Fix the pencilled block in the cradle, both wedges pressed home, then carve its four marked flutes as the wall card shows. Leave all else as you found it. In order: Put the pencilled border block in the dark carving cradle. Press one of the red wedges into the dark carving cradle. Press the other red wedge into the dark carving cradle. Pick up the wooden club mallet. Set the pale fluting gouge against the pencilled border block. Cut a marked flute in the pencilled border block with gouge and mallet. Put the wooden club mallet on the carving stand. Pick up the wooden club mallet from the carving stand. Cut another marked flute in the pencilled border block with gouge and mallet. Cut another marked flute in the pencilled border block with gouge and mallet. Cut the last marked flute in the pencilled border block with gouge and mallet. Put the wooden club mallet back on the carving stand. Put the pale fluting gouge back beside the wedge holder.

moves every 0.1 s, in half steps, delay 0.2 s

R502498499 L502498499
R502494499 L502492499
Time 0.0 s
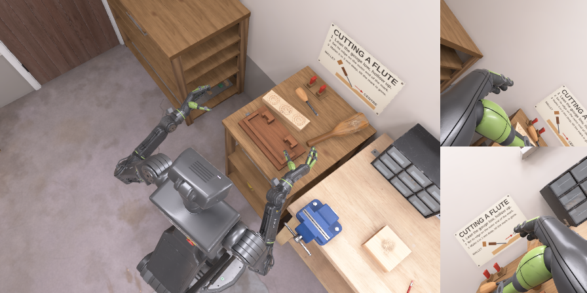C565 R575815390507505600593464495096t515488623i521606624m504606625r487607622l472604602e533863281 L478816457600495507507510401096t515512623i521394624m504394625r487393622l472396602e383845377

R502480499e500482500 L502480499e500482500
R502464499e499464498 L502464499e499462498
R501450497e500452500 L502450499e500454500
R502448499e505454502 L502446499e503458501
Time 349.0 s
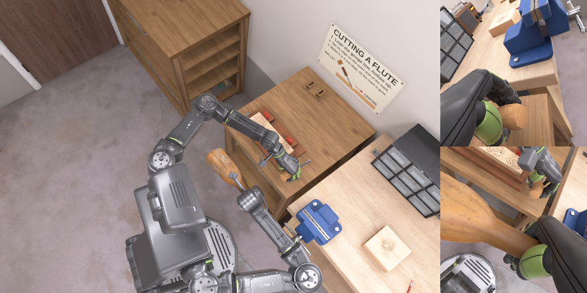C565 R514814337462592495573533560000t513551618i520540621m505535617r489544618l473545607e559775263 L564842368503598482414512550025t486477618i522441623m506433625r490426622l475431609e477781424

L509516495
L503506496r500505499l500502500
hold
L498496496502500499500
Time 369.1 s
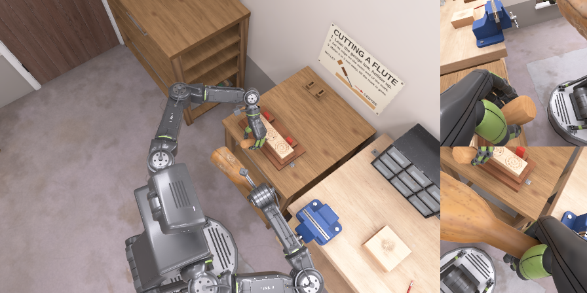C565 R521809337458590489568540562000t513552618i520541622m505535617r489544618l473547608e559773260 L522826403465591475433495574031t504479623i521434625m504432626r488431623l473436609e450775433

hold
hold
L497492495501498502500t511456483r500509497
L497488495501494502500
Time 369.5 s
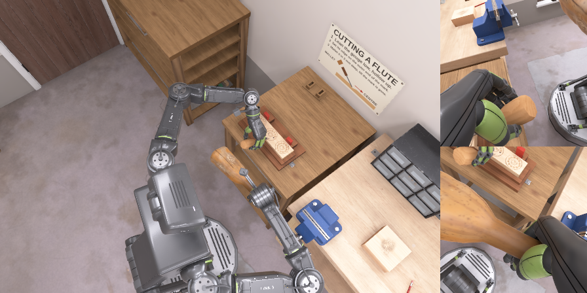C565 R521809337458590489568540562000t513552618i520541622m505535617r489544618l473547608e559773260 L522827403466591476433494574031t504479623i520434625m504432626r488432622l473436609e450775433

L497490495503492501500
L499494494503494501500
L500500496
L498506496501498502500
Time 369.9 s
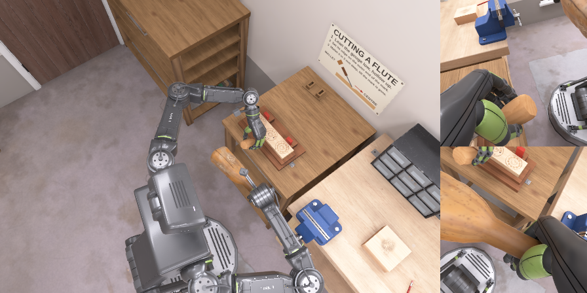C565 R521809337458590489568540562000t513552618i520541622m505535617r489544618l473547608e559773260 L522826403466591475431493572032t506479623i520433625m504432626r488433622l473436609e449775434

hold
hold
hold
hold
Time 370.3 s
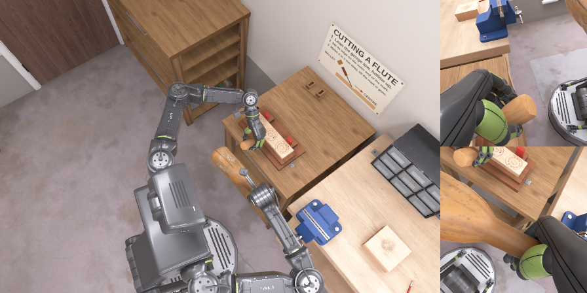C565 R521809337458590489568540562000t513552618i520541622m505535617r489544618l473547608e559773260 L522827403465590475429492570032t506479623i520433625m504432626r488433622l473436609e449775434

hold
L501496497
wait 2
Rt506527484i497478486
hold
L498494496500502500500
L499492498499504498500
L499488498498506496500
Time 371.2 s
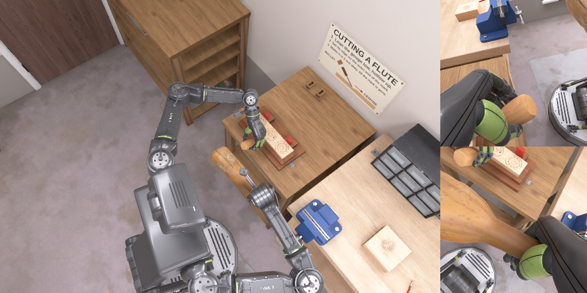C565 R521809337458590489568540562000t513552618i521542622m505535617r489544618l473547608e559773260 L522827403465590475429492570032t506479623i520433625m504432626r488433622l473436609e449775434

L497490499498506496500
L497496499497506499500
L499502498
L500504496500502500500
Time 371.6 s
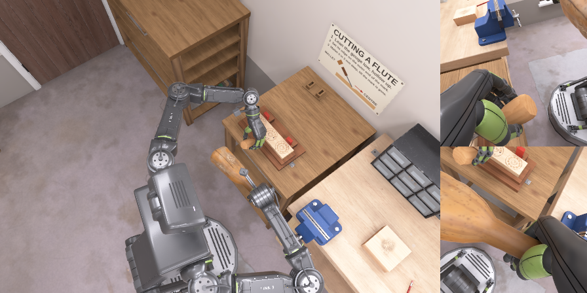C565 R521809337458590489568540562000t513552618i520542622m505535617r489544618l473547608e559773260 L522825403466591475432494573032t506479623i520433625m504432626r488433622l473436609e450775434

L498502496
hold
hold
R526524527498522496500 L498500496
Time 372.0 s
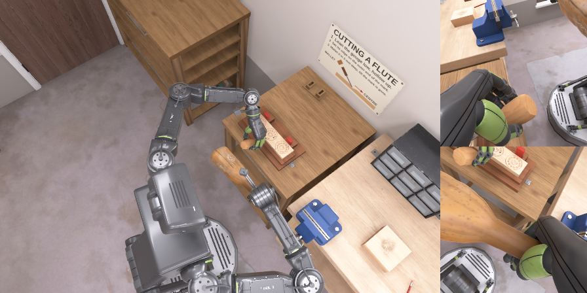C565 R521809337458590489568540562000t513552618i520541622m505535617r489544618l473547608e559773260 L522826403465590475433495574032t506479623i520433625m504432626r488433622l473436609e451775433

R556556558493544490500
R580570573489552488500t507526485l499500500 L497502499
R572556559493540488500t506527484i497477485l500501500
R493488492505500502500t507527485i497478485l499500500 Lt509456482i500521492r501507498
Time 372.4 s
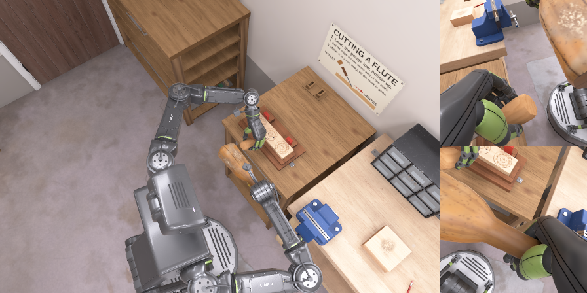C565 R526815343460591491578539549000t513552618i520541622m505535617r489544618l473547608e559774266 L522827403465590475433495574032t506479623i520433625m504432626r488433622l473436609e451776433

R413416422518464517500i497481488l501497499e511480440 Lt515455483i501518493
R395408411519460519500i497480487e508476443 L494492485t517455483i500519493r500507498
R438448449513476511500t507527484i497478485l501500500e502490474
R485484485t507526485i496477485l500500501e499502498 Lt512455482m500514495e505498497
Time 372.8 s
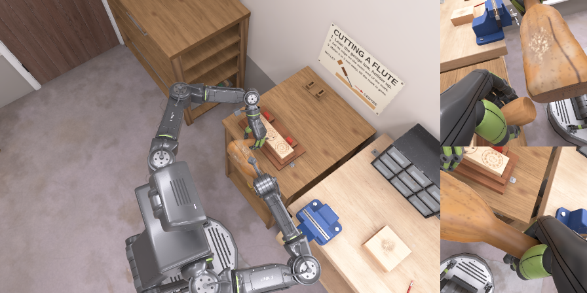C565 R526815344459591491577540550000t513551618i520540621m505535617r489544618l472547608e559774265 L522828403465590475433495574031t503479623i520435625m504432626r488432622l473436609e450776433

Lt508455481i500522492r501504499
hold
hold
Lt507456482
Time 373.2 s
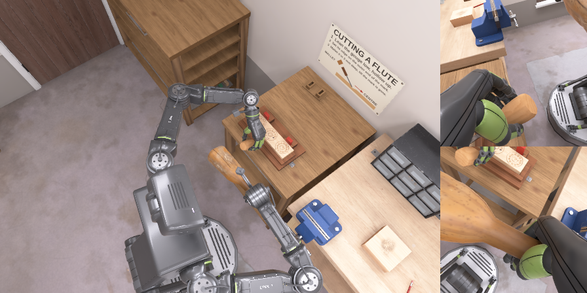C565 R517809338457589489570541559000t513552618i520541622m505535618r489544618l471547609e559773262 L522827403465590475433495574032t507479624i520433625m504432626r487433622l473436609e450775433

hold
hold
L496496497t507457482m501515494r500506498
Rl502499499
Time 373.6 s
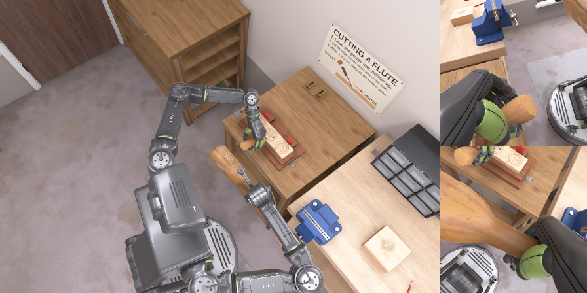C565 R518809337456589489570541559000t513552618i520541622m505535618r489544618l471547609e559773262 L522827403465590475433495574031t505478623i520433625m504431626r488432622l473436609e450775433

L498496496
hold
hold
L498490496501496502500
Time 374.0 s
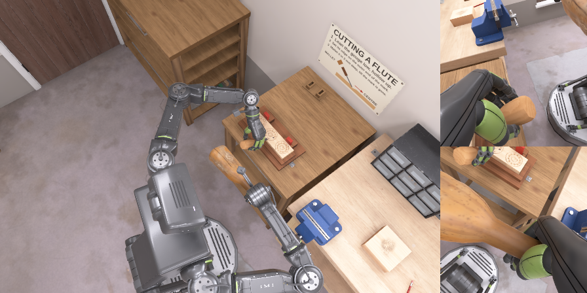C565 R518809338456589489570541559000t513552618i520541622m505535618r489544618l472546608e559773262 L521827403465590475433495574031t502478623i520434625m504431626r487430622l473436609e450775433

L499486498502492504500t509458484m500516494
L502486499503492505500
L502492499501492506500
L499500498
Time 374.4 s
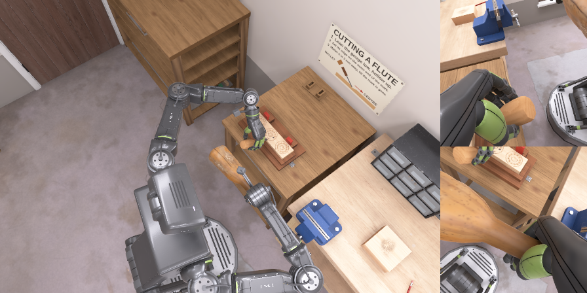C565 R518809337456589489570541559000t513552618i520541622m505535618r489544618l473546608e559773262 L521826403464590475431493572031t501478623i520434625m504431626r487430622l473436609e450775434

L498504496
L498502496
hold
Ri497480487l499500500
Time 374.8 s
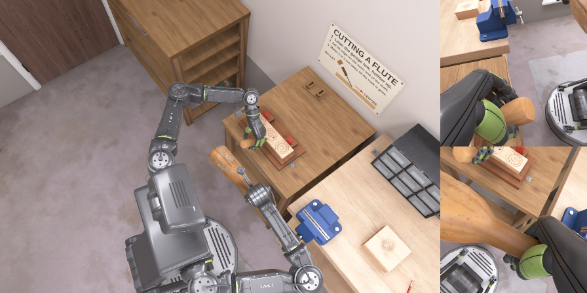C565 R518809338456589489570541559000t513552618i520541622m505535618r489544618l473546608e559773262 L522826403463589473429491570030t500478622i520434625m504431626r487430622l473436609e450775434

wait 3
L499498498
L500498500
hold
L501498497
hold
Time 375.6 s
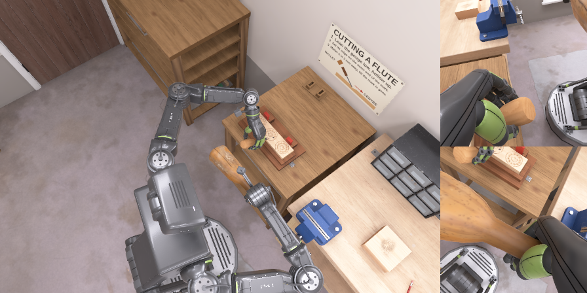C565 R518809337456589489570541559000t513552618i520541621m505535618r489544618l472547608e559773262 L522826403463589474429491570030t500478622i520434625m504431626r487430622l473436609e450775433

hold
L498492496503496501500
L497488495503492501500
L497490495501490502500
L497494495501492502500
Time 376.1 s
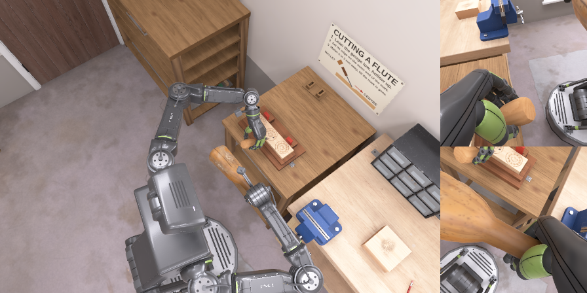C565 R518809338456589489570541559000t513552618i520540621m505535618r489544618l472547608e559773262 L522826403463589474428490569030t500478622i520434625m504431626r487429622l473436609e450775433

Rl501499500 L498500496501496502500
L498504496
L498504496
L498500496502500499500
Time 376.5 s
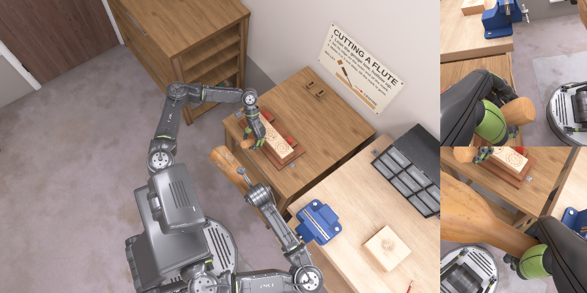C565 R518809337456589489570541559000t513552618i520540621m505535618r489544618l472547608e559773262 L522825403463589473425489565030t500478622i520434625m504431626r487429622l473436609e449774434

hold
hold
R538526529502518495500
R580558559497538486500 L498498496
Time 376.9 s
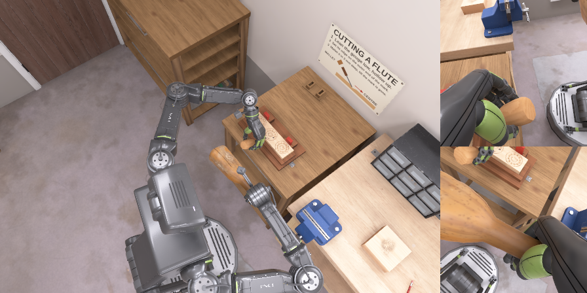C565 R518809337456589489570541559000t513552618i520540621m505535618r489544618l472546608e559773262 L522826402463589473425489565030t500478622i520434625m504431626r487430622l473436609e448775434

R601574573491548484500 L499500498
R581560561493540488500 L499500498
R498494496507500501500 Lm501517493r502508498l500503499
R419426426517468514500i498484489l501496498e509480445 Lt526456485i500516494m500514495r501508498l501504499
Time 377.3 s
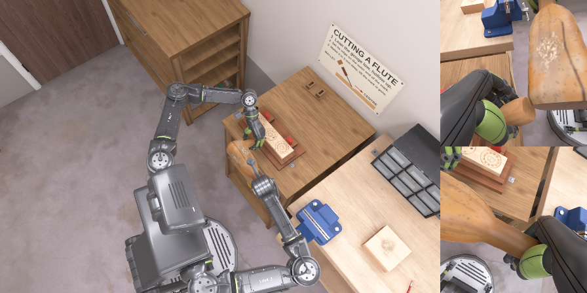C565 R531820348462592492583538540000t513551618i520540621m505535617r489544618l472546608e558776270 L522827403464589473424489565030t497478622i520435625m504431626r487429622l473435609e448775434

R391408404516460517500
R430442442511474512500t506527484i497479486l500501500 Lt521455483i499517493r500506498l500501500
R479480482 Lt514455482i499521491r500504499l500501500
Lt511456482
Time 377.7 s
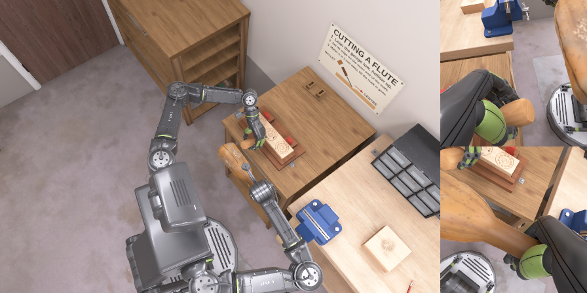C565 R520812340458591492573539557000t513552618i520540621m505535618r489544618l473546607e559774262 L522826402463589473425489565031t500479623i521435625m504432626r488430622l473437609e448774434

R502496504 Lt510456483m501515494
R499494498
Lt511457484i499521492
hold
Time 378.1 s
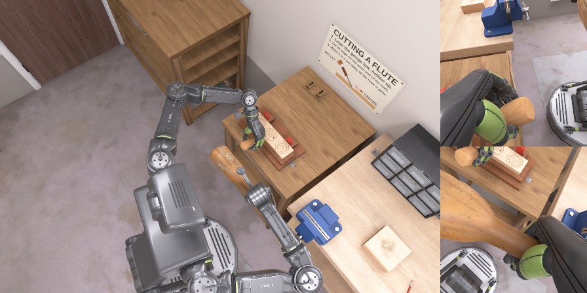C565 R518810338457590490570540559000t513552618i520540621m505535618r489544618l473547608e559773262 L522827403463589473425489565030t499478622i521435625m504432626r487430622l473437609e448774434

Lt511458484l501501500
L498496496
Lt511458484l502502500
hold
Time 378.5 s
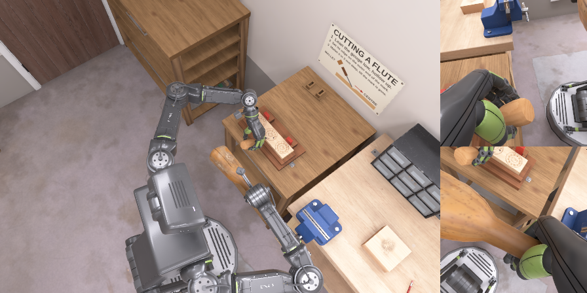C565 R518810337457590490570540559000t513552618i520540621m505535618r489544618l473547608e559773262 L521827402463589473425489565029t497478622i522436624m505432626r488429622l473436609e448774434

hold
L498490496498496501500t512459485i498518493l502503499
L498486496499492503500
L498488496499492503500
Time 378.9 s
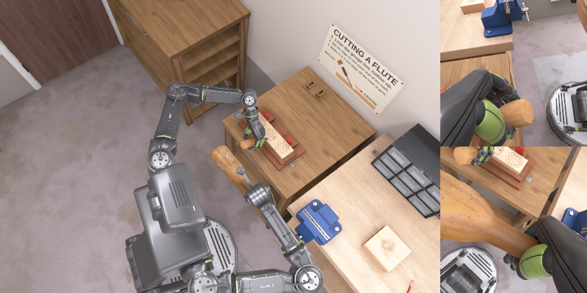C565 R518810338457590490570540559000t513552618i520540621m505535618r489544618l473547608e559773262 L521827402463589473425489565028t494477621i522437624m505432626r488428622l473435609e448774434

L500492496499492503500
L500500496t512460486r501507498l502502499
L498504496500498500500
hold
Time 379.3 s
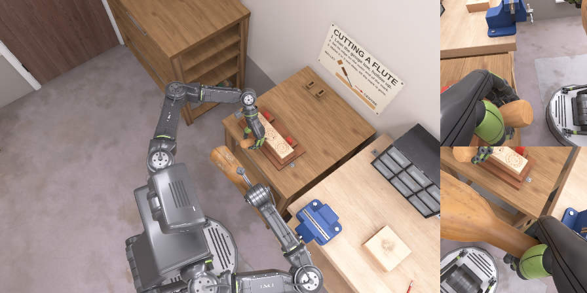C565 R518810338457590490570540559000t513552618i520540621m505535618r489544618l473547608e559773262 L521825402463588470421488560028t493477621i521437624m505432626r488428622l474434609e447774434

hold
L498498496r500507499l501502500
hold
hold
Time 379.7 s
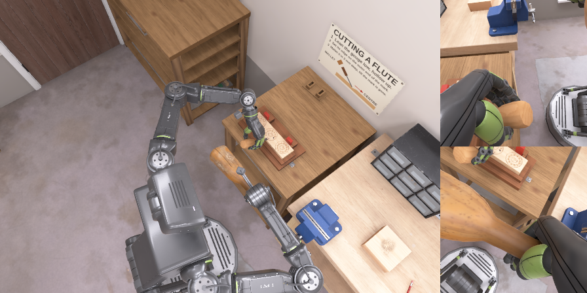C565 R518810338457590490570540559000t513552618i520540621m505535618r489544618l473547608e559773262 L521826402463588469421488560027t491477620i521438624m505432626r488427622l474433609e447774434

hold
L499498498
L502500499
hold
hold
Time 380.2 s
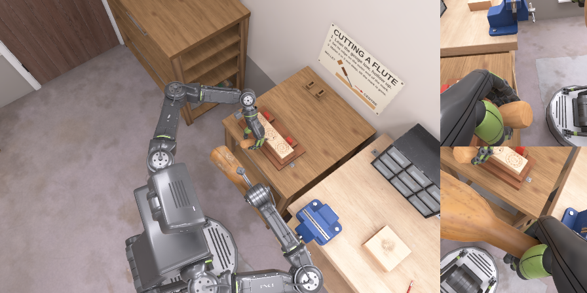C565 R518810338457590490570540559000t513552618i520540621m505535618r489544618l473547608e559773262 L521826402463588469421488560027t491476620i521438624m505432626r488427622l474432609e447774434

L498498496
hold
L498494496501498502500t515461487l499503500
L498490496499496503500
L497488495500492504500
L497490495502490504500l500504499
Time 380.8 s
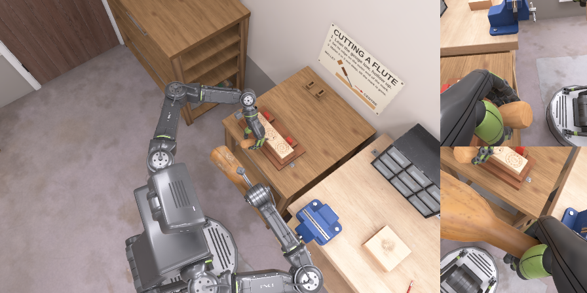C565 R518810338457590490570540559000t513552618i520540621m505535618r489544618l473547608e559773262 L522826402463588469420487559027t490476620i521438624m505432626r488427622l474432609e447774434

L497494495502492504500
L498496496502492504500
L498498496501494502500
L498502496501496502500
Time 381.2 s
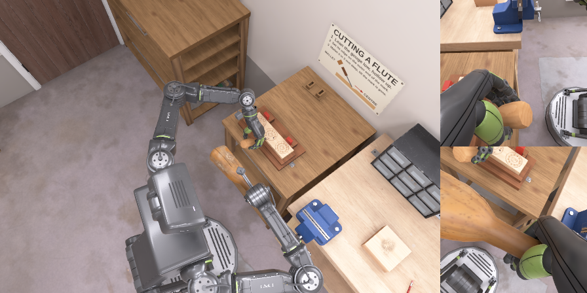C565 R518810338457590490570540559000t513552618i520540621m505535618r489544618l473547608e559773262 L521825401463587468417485554026t490476620i521438624m505432626r488427622l474432609e446773434

L498504496
hold
hold
hold
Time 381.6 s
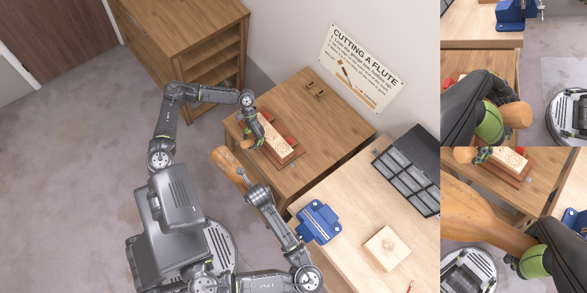C565 R518810338457590490570540559000t513552618i520540621m505535618r489544618l473547608e559773262 L521825401463587467416484552026t490476620i521438624m505432626r488427622l474432609e445773434

L498496501t517461487m500515493r500508498
L498492501
L498496501
L499502498
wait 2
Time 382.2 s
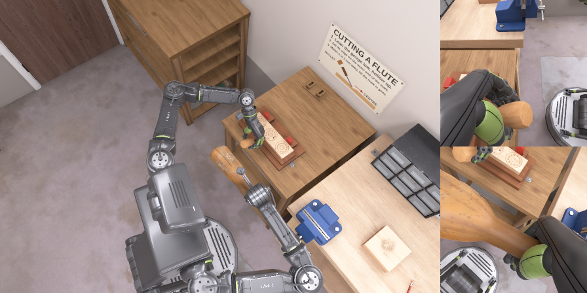C565 R518810338457590490570540559000t513552618i520540621m505535618r489544618l473547608e559773262 L521825402463587467416484552027t491477620i521438624m505432626r488427622l474433608e445773434

hold
L500494496
L502490495
L501494493
L499502494
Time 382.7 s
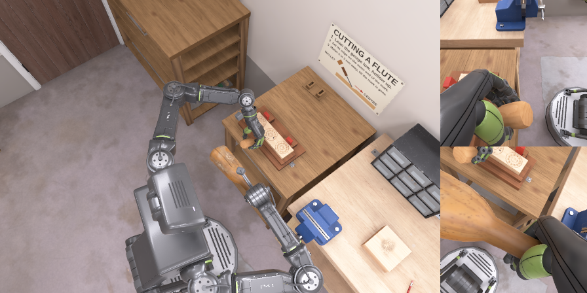C565 R518810338457590490570540559000t513552618i520540621m505535618r489544618l473547608e559773262 L521825402463587467416483552027t491477620i521438624m505432626r488427622l474433608e445774434

hold
hold
hold
R546522525500516496500
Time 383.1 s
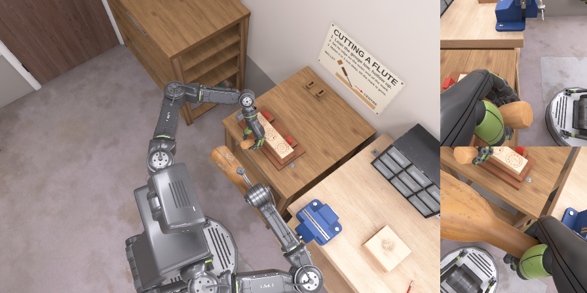C565 R518810338457590490570540559000t513552618i520540621m505535618r489544618l473547608e559773262 L522826401463587467416483552027t491477620i521438624m505432626r488427622l474433608e446774434

R588552555494534489500 L498500496
R606568570490546485500
R582556560493538488500 L499500498
R497490495507500501500t506526485i497480487l499500500
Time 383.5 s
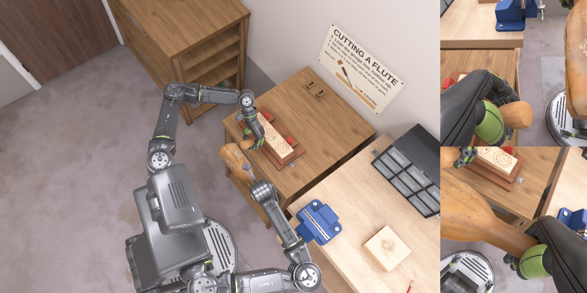C565 R527816343460591491578539549000t513552618i520540621m505535618r489544618l473547608e559775265 L521826401463587468416483552027t491477620i521438624m505432626r488427622l474433608e446774434

R414420421517468516500i498483489e511480440 Lt522461489i500512495m500513495r500507498
R393408408517460518500i497481488l500497499 Lt530458487i500513494l500502500e503496501
R434444445511474512500t506527484i497479486l502499500
R483478484 Lt524457486i498516494r500505499
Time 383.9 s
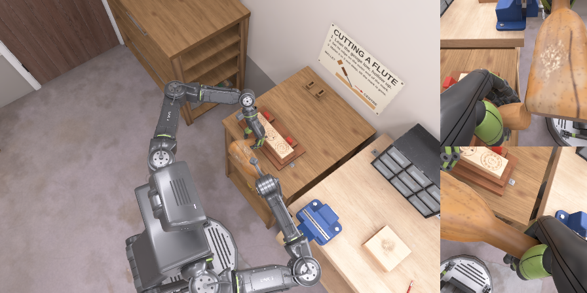C565 R528815344459591491577539550000t513551618i520540621m505535617r489544618l472548608e559775264 L522826402463587467416484552025t488477619i521440623m505433625r488427622l473431609e445774434

Rt506526485i497480486l499500500 Lt518457484i498519493l500501500
Ri497479486l501500500 Lt514457484i498521492
hold
Lt513458485r501504499l500501500
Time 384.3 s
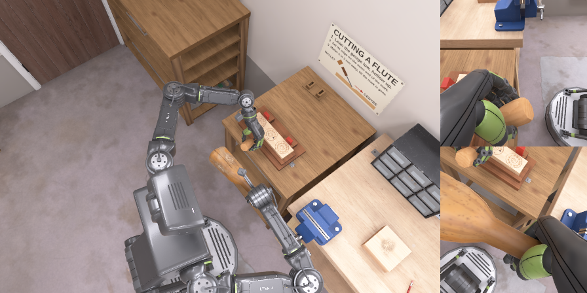C565 R519809337457590489569541560000t513552618i520540621m505535617r489544618l472547608e559773261 L521826401463587467416483552030t497478622i522434625m504432626r487429622l473433609e446773434

hold
hold
R499494498 L498496496t515459486i498519493
hold
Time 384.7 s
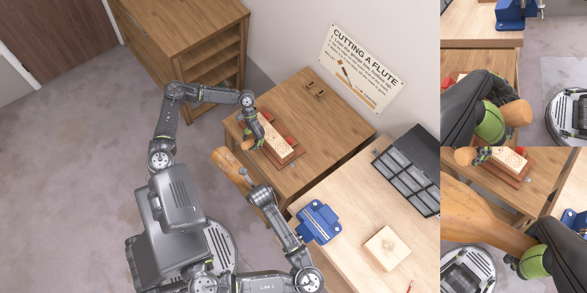C565 R519809337457589489569541560000t513552618i520540621m505535617r489544618l473547608e559772261 L521826401463587467416483552028t492477620i522436624m504432626r488428622l473433609e446773434

Lt515460486i499518493l501502500
hold
hold
R498494496506500503500 L498490496496502497500t515461487
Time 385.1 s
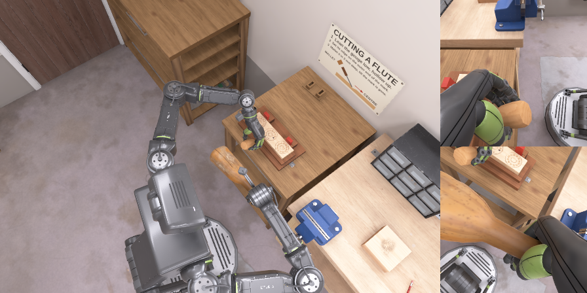C565 R519809337457589489569541560000t513552618i520540621m505535617r489544618l473547608e559772261 L521826401463587467416483552027t490476619i521438624m504432626r488427622l473432609e445773434

L497484499494504497500
L497488499492504498500
L497494499492502498500
L498500496i498514494l501504500
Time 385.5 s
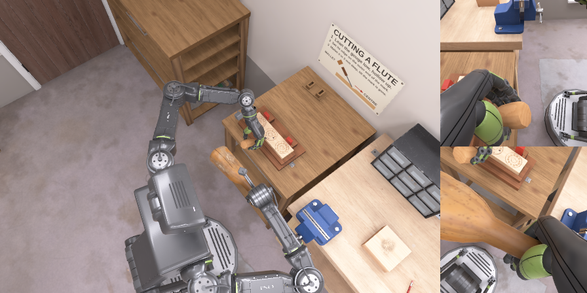C565 R519809337457589489569541560000t513552618i520540621m505535617r489544618l473547608e559773260 L521825401463587466416486553025t488476619i522439624m504432626r488426622l473431609e445773434

L498504496
L498502496
hold
hold
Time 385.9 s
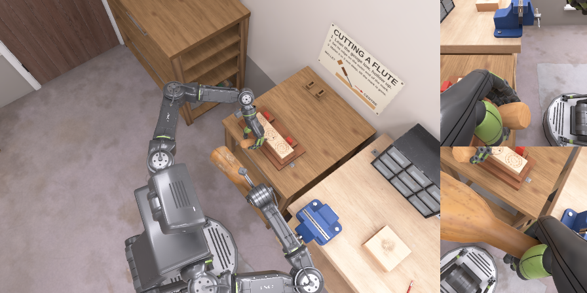C565 R519809337457589489569541560000t513552618i520540621m505535617r489544618l473547608e559773260 L521825401464585463417489554025t487475618i521439623m504432626r488426622l473430609e445774434

hold
L499498498
L500500500
hold
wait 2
